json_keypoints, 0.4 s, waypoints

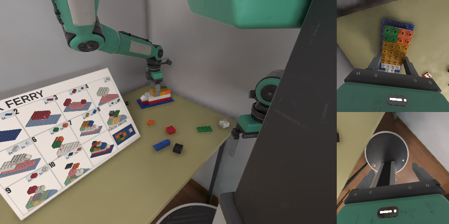R 123 -102 108, 0 0 -100, 0 -100 0, 110. L 629 157 62, 1 0 -100, -95 -31 -1, 63. Base. Camera -204 190 491, 82 -11 -56, -12 -99 1
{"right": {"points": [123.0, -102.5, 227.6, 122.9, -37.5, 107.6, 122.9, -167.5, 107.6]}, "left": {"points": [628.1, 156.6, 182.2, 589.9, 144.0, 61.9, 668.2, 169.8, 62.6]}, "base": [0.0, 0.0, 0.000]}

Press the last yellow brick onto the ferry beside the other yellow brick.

{"right": {"points": [124.4, -102.1, 228.1, 124.0, -37.2, 108.1, 124.0, -167.2, 108.2]}, "left": {"points": [628.9, 156.2, 181.3, 583.8, 142.0, 61.3, 673.7, 171.3, 61.3]}, "base": [-0.1, -0.1, 0.000]}
